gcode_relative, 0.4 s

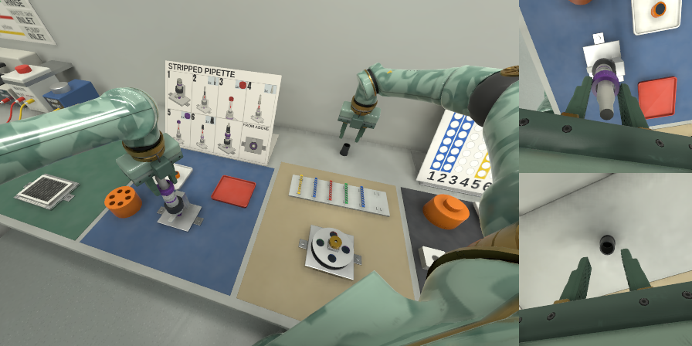R 514 -593 85, 9 -12 -99, -79 -61 0, 43. L 533 18 151, 12 5 -99, 38 -93 0, 37. Base. Head -28 48. Camera 145 -37 545, 59 -31 -74, -47 -88 0

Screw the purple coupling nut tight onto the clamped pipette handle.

T2 G91 G1 X2.4 Y1.5 Z-3.8 A-1.2 B2.7 C0.0 S27.0
